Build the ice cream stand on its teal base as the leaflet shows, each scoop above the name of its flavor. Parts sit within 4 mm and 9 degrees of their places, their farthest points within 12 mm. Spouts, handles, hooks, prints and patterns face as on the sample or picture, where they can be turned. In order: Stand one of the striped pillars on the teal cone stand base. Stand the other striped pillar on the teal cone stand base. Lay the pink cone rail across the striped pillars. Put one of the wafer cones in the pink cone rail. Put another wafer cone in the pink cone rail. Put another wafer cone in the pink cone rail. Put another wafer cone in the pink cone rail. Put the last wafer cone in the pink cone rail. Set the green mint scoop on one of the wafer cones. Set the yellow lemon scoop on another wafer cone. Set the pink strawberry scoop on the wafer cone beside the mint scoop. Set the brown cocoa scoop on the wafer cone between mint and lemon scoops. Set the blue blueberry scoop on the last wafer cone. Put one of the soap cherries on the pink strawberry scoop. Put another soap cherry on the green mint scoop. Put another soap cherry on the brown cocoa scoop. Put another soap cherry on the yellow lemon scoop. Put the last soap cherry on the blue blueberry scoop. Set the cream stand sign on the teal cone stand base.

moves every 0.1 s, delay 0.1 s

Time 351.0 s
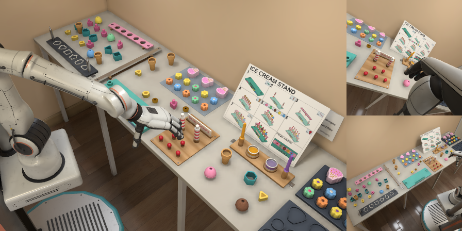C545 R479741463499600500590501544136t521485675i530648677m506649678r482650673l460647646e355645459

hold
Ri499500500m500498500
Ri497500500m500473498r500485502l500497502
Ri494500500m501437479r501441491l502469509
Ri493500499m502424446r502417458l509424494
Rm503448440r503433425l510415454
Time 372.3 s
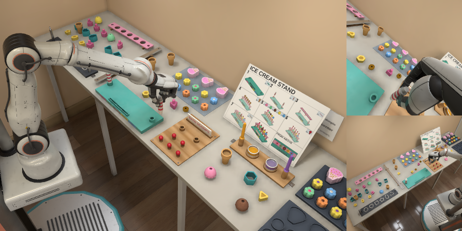C545 R480758533499600499565501576006t521547676i524583678m509563589r486560580l469559572e380647465

R481525510
R492519503
R498510500
Rt506537485
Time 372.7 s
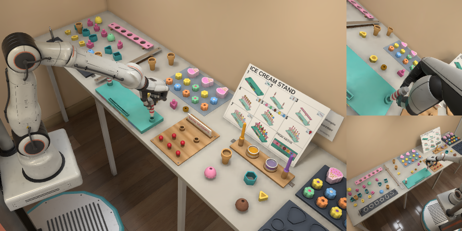C545 R471768538498600500563501578006t521547676i524583678m509563589r486560580l469559572e380647467

hold
hold
hold
hold
R500499499
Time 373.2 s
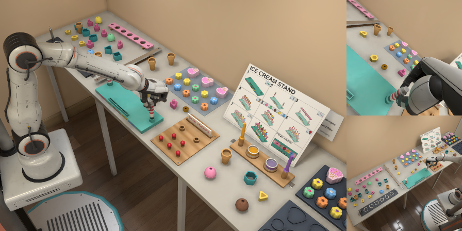C545 R471769538498600500563501578006t522547676i524583678m509563589r486560580l469559572e380647467

hold
R500499499
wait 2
R499505499
R499510499501500499500
R499511499
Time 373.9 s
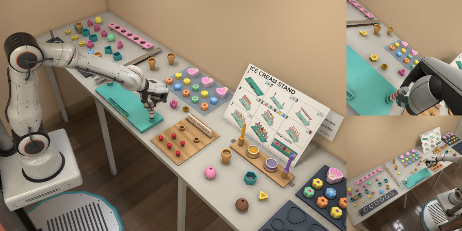C545 R471771538498600500563501578006t522547676i524583678m509563589r486560580l469559572e381647467

R499508499
R500504499
hold
hold
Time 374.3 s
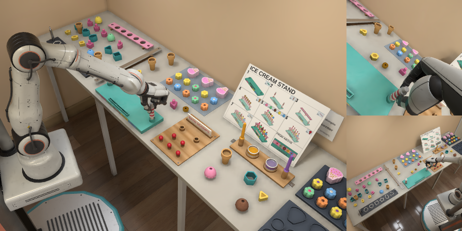C545 R471773538499600501563500578005t522547676i524583678m509563589r486560580l469559572e383647468

R499501499
R499502499
R499506499500500499500
R498510499
R498513499t507537485
R498513498499500499500
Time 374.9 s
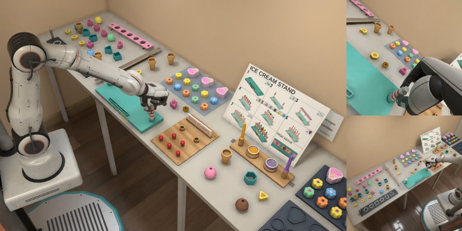C545 R471776538500600501563499578005t522547676i524583678m509563589r486560580l469559572e384648469

R498509498
Rt503537485
hold
hold
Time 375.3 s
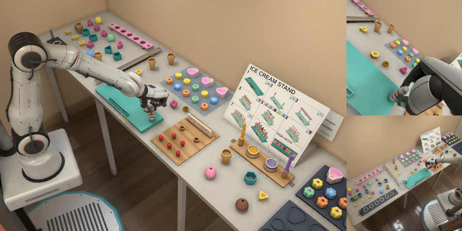C545 R471776538501600501563499577005t522547676i524584678m509563589r486560580l469559572e384648469

R499504499
R500501499
R500500499
hold
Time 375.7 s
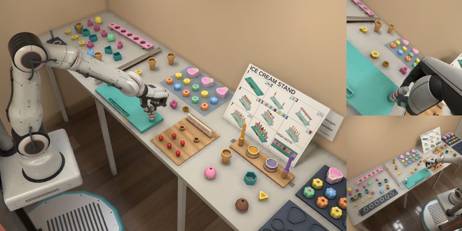C545 R471776538500600501563499577005t522547676i524584678m509563589r486560580l469559572e384648469

hold
Rt503528490i504470488
Rt501510498i501490497
Rt500499500i500501500
R499500499t500499500
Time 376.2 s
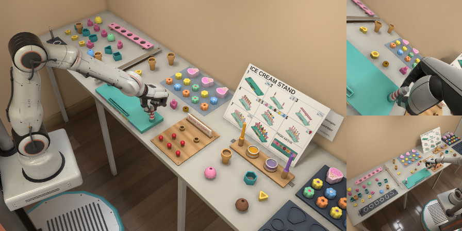C545 R471776538500600501563499578007t522546676i523584678m509563589r486560580l469559572e384648469

Rt500499500i500501500
Rt500498500i500501500
Rt500495500i499506500m500499503r500499502l500499502
Rt500489500i499513499m500500503r500496504
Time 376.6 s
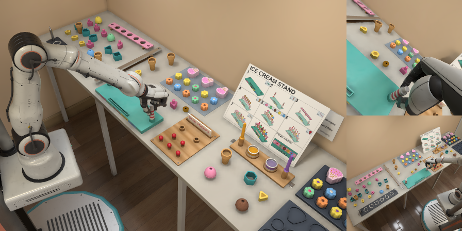C545 R471776538500600500563499578011t521543676i523587679m509563589r486560580l469559572e383648469

R500499500t500486500i499516499m500499510r500498508l501497507
Rt500484500i499516499m500499506r500499506l501498505
Rt500483500i499516500m500500509r500500504
Ri500512500m500500507r500500503l500500502
